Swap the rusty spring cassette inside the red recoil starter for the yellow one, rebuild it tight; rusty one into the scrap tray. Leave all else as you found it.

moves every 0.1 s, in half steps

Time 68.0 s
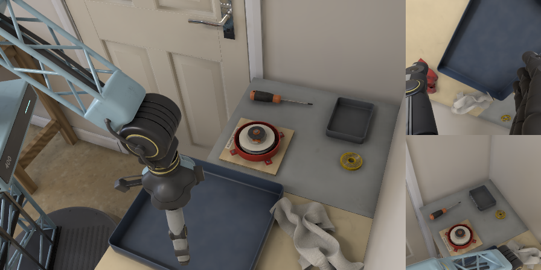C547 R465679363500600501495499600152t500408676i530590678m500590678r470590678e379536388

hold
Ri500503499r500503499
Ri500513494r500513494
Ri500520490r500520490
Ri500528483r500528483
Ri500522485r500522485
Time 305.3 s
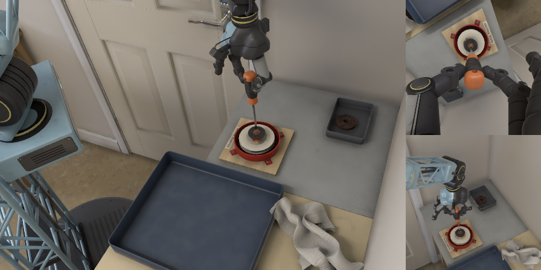C547 R507666449500600500437500578025t500475675i530595676m500524677r470595676e413530434

R497498493500428500500
R499500496500444500500
R500500498500470500500
hold
hold
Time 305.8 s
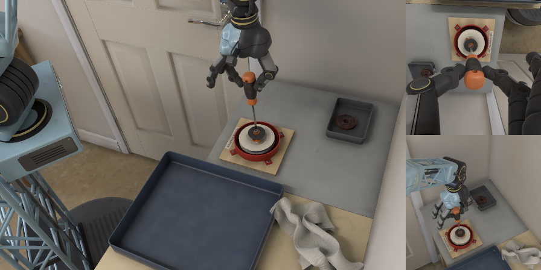C547 R507665448500600501411500546025t500475675i530595676m500524677r470595676e413530431

R500502500500500500500
R500504500
R500508500
R500510500
R500512500500506500500
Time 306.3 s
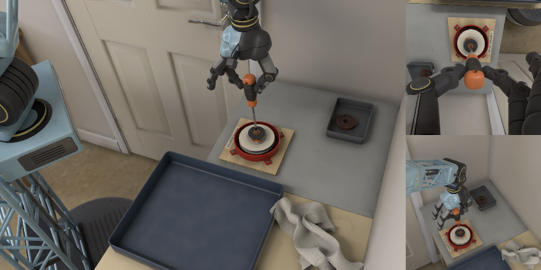C547 R507667448500600501411500546025t500475675i530595676m500524677r470595676e414531430

R500510500500514500500
R500506502500532500500
R499508506500552500500
R500508508500568500500
R500506508500578500500
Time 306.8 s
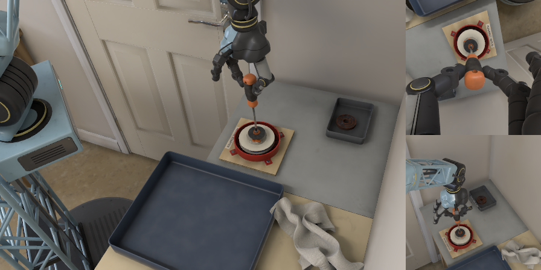C547 R507668449501600500438500579025t500475675i530595676m500524677r470595676e415531434

R503506507500586500500
R505506507500588500500
R505506505500590500500
R505506505500590500500
R506506503500590500500
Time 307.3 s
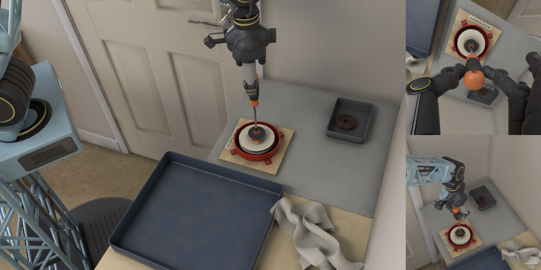C547 R509668450501600500514500599025t500475675i530595676m500524677r470595676e415531441

R506506503502590500500
R506506501502592500500
R506506499500592500500
R508506500500592500500
R508506500500594500500
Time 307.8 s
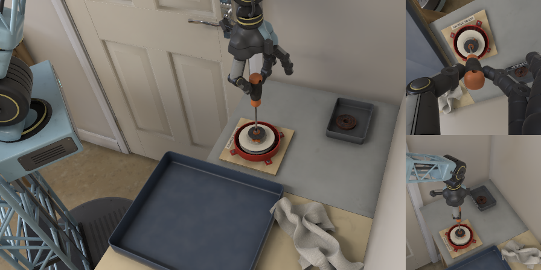C547 R511668450500600500583500555025t500475675i530595676m500524677r470595676e416532447

R507506497500596500500
R505506495500594500500
R503506494500594500500
R503506494500594500500e504508535
R501506492500594500500
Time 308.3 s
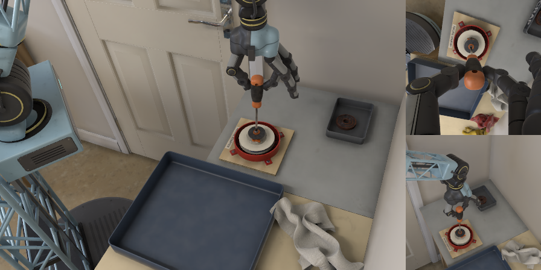C547 R512668449500600500596500472025t500475675i530595676m500524677r470595676e417534455

R501506494500594500500
R500506492498596500500
R498506491498596500500
R497506493500598500500
R495506493500598498500
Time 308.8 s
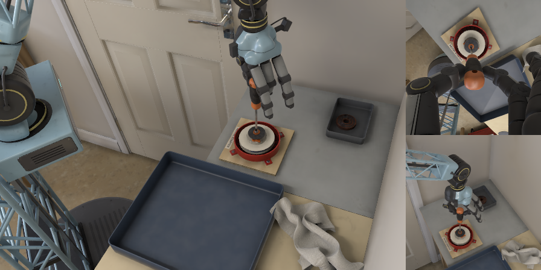C547 R512668447499600500539500408025t500475675i530595676m500524677r470595676e417536463

R493506495498598500500
R491506496498598500500
R493506497500598500500
R493506497500596500500
R492506499500582500500
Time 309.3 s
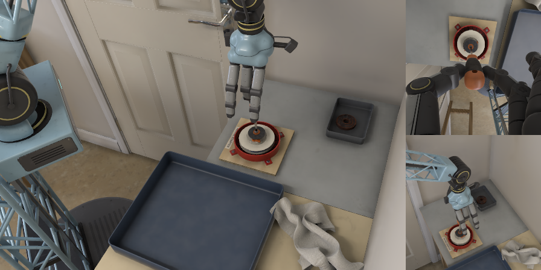C547 R510668446500600500454500411025t500475675i530595676m500524677r470595676e416538472

R493506503500560500500
R496504501500534500500
hold
hold
R500500500
R500494500500492502500
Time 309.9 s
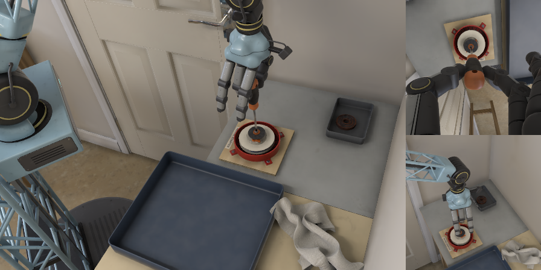C547 R510668446500600501436500423025t500475675i530595676m500524677r470595676e416539475

R502490500500466502500
R506488501500438500500
R508492501500418500500
R507498503500408500500
R505500505500406500500
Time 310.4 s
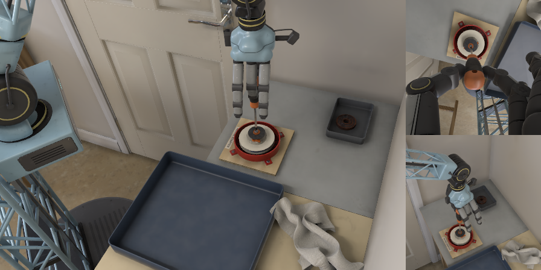C547 R511666446499600500489500401025t500475675i530595676m500524677r470595676e416536468

R505498505502406500500
R505498505502406500500e503494474
R505498505500406500500
R502498509500406500500
R500498508500406500500
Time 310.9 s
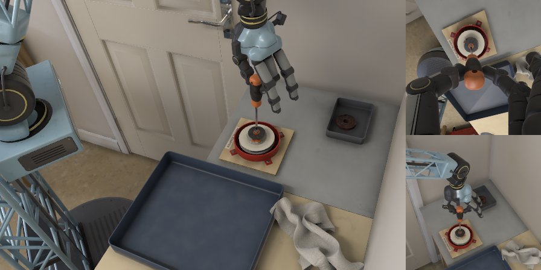C547 R512666448500600500569500428025t500475675i530595676m500524677r470595676e416534461

R499500506500404502500
R499500508500404502500
R497498507502406500500
R497498507502406500500
R495498505500406500500
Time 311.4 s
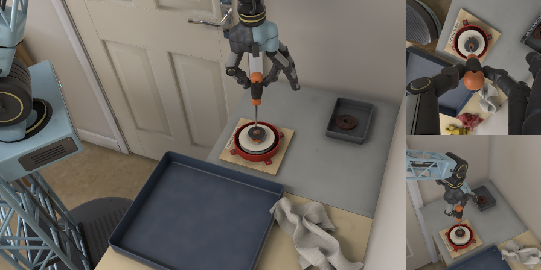C547 R512666450500600500600500508025t500475675i530595676m500524677r470595676e416533453

R493500505500408500500
R491500502502410502500
R492498500500410502500
R494498501500410500500
R491498502500410500500
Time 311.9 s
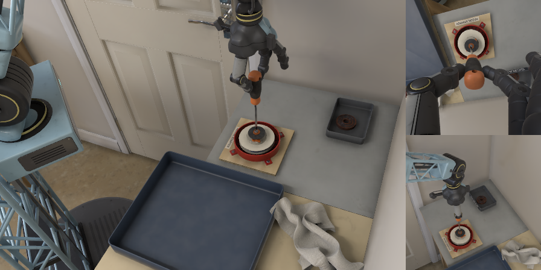C547 R510666451500600500559500580025t500475675i530595676m500524677r470595676e415531446

R492498499500408500500
R494500497502408500500
R495500495500410502500
R493500495500412502500
R495500495500412500500
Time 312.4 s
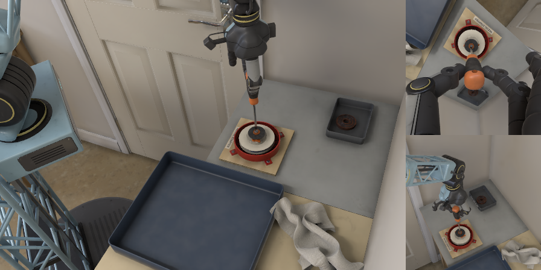C547 R508666450500600500479500598025t500475675i530595676m500524677r470595676e414530439

R495498493500412500500
R497498493500414500500
R497500493500418500500
R499500494502428500500
R499498494500446500500
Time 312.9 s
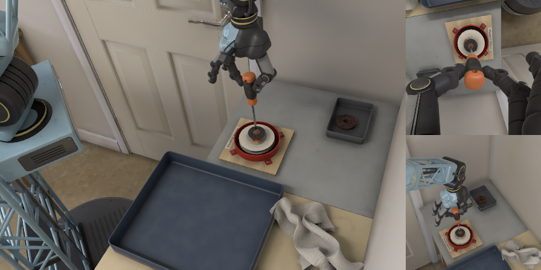C547 R507666448500600500417500556025t500475675i530595676m500524677r470595676e414530432

R500498498500472500500
hold
hold
hold
R500502500500500500500
R500504500
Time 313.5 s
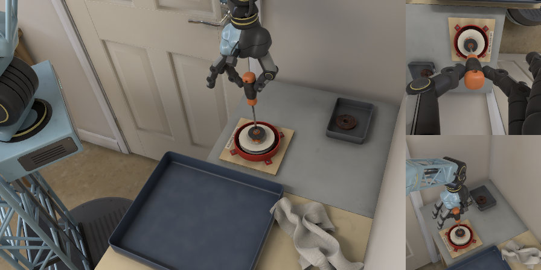C547 R507666448500600500411500545025t500475675i530595676m500524677r470595676e414530431

R502508498
R502512498
R500514500500504500500
R500512502500512500500
R500510502500530500500
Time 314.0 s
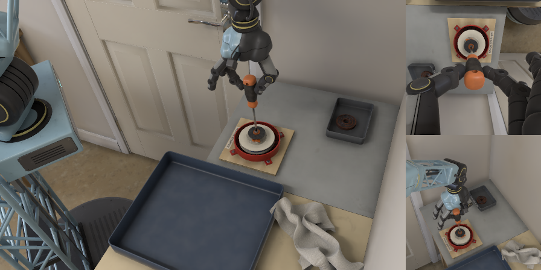C547 R508668448500600500413500549025t500475675i530595676m500524677r470595676e415531431

R501510504500552500500
R499510506500570500500e503500529
R499508506500580500500e502500533
R501508506500586500500
R505508505500588500500
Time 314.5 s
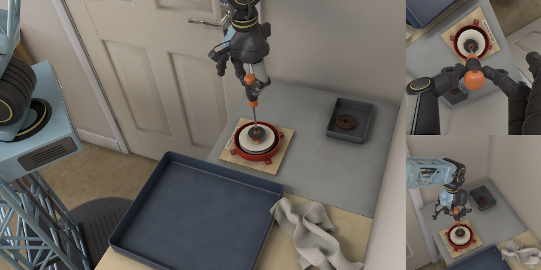C547 R508668449501600500458500591025t500475675i530595676m500524677r470595676e415531438

R505508505500590500500
R505508505500590500500
R503508505500590500500
R506508503500592500500
R506508501500592500500
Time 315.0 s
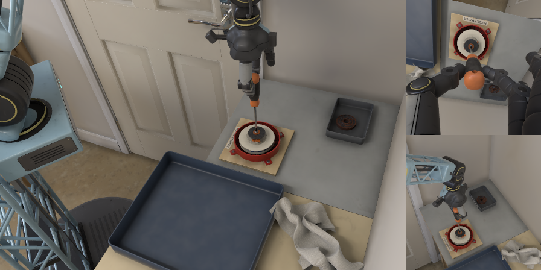C547 R509668450501600500539500592025t500475675i530595676m500524677r470595676e415531445

R506508499500592500500
R506508499500592500500
R506508499500594500500
R505508497500594500500
R505508495500594500500
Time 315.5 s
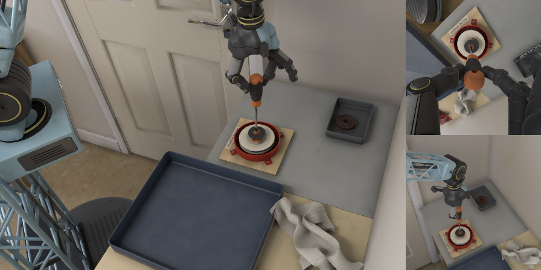C547 R511668450500600499595500532025t500475675i530595676m500524677r470595676e417533452

R505508493500596500500m500464483
R503508493500596500500
R501508494500594500500
R499508494500596498500
R499508494498598500500
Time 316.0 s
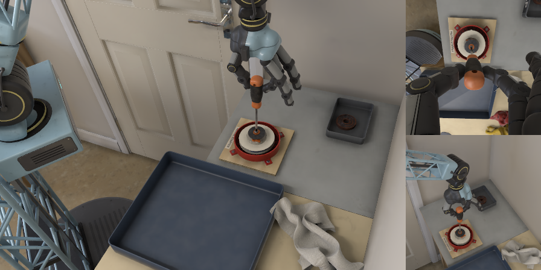C547 R512668448500600500585500448025t500475675i530595676m500524677r470595676e417534459

R498508491498598500500e504512542
R497508493500598500500e502512541
R495508493500598500500
R495508493500584500500
R496508497498566500500
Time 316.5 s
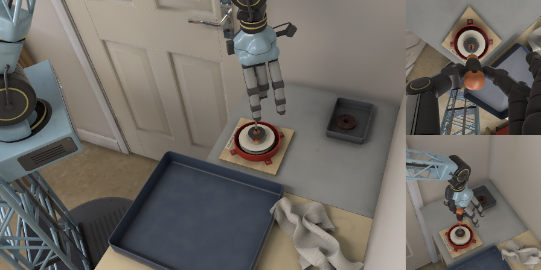C547 R512668447499600500516500401025t500475675i530595676m500524677r470595676e417537468

R496508497498540500500
R498508500500516500500
hold
hold
R498504502
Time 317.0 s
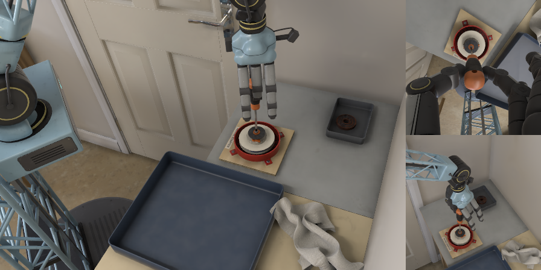C547 R511668446500600500500500400025t500475675i530595676m500524677r470595676e417537470

R498498500
R500486500
R502474502
R505460507498504498500
R509452516499506494500
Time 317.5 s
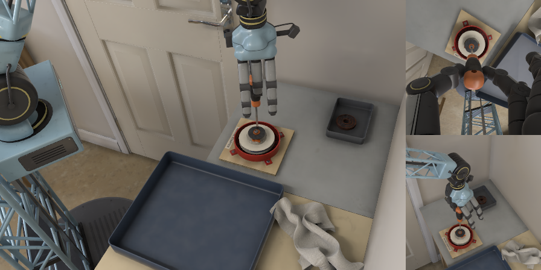C547 R512664447500600500498500400025t500475676i530595676m500523677r470595676e415536470

R520476534500506490500
R533498549499508486500
R537508562499510482500
R538514568498512479500
R542516571498512477500
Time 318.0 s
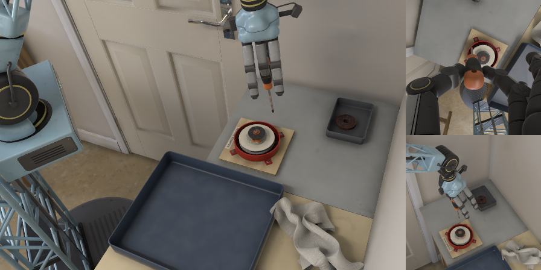C547 R520662460513599498490499400025t500475676i530595676m500523677r470595676e412536476

R543518573498512477500
R543520573498512477500
R543522575496512477500
R544522578496510479500
R543524575496510479500
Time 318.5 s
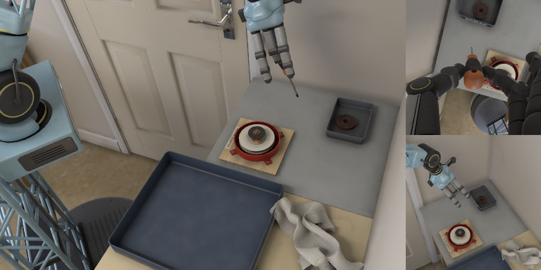C547 R532668480532595493479500402025t500475676i530595676m500523677r470595676e411543491

R537534562497510481500
R528544548497508485500
R515556527
R506562511
R502558500500500498500
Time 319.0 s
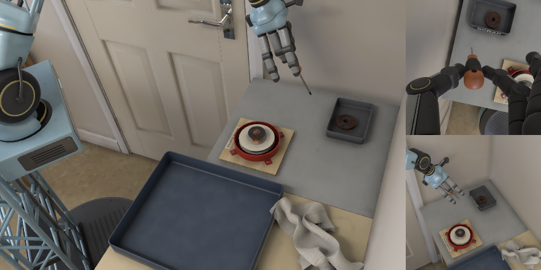C547 R539680491540591489474499404025t500475676i530595676m500523677r470595676e415553504

R500546498
R498530500
R498516498
hold
hold
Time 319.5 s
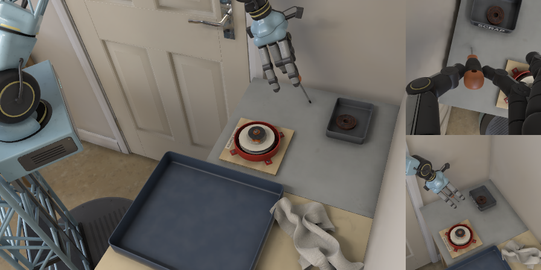C547 R539688491541591489474500404025t500475676i530595676m500523677r470595676e418556505

hold
R491504502t500520492i500499501m500472488r500499501
R483510505501500504500t500515494m500478492
R470516509502500509500t500512496m500482494
R462524509504500513500t500510496m500485495
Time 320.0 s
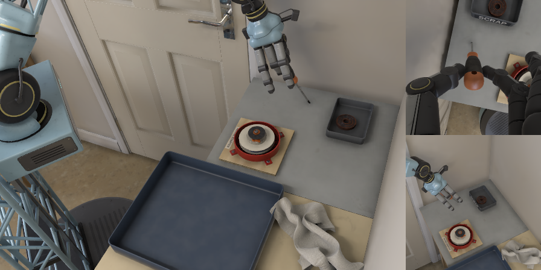C547 R534690492537592490474500404026t500474676i530594677m500524677r470594677e417556504

R455534512505500515500t500509497m500487496
R455540512505500517500t500508498m500489497
R459544511505500519500t500507498m500490497
R461546511505500519500m500491497r500500499
R466550510505500519500t500506498
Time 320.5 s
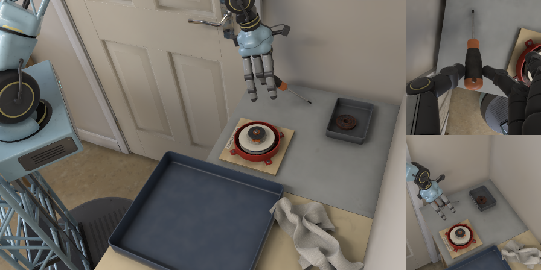C547 R522702495522597493474500404027t500474676i530594677m500525678r470594677e420557503

R470552507505500517500m500491497
R475556505505500517500i500501499r500502499
R477556506505500517500i500502499m500492498r500502499
R483554505503500519500t500505499r500503499
R487548504499500518500i500503499r500503499
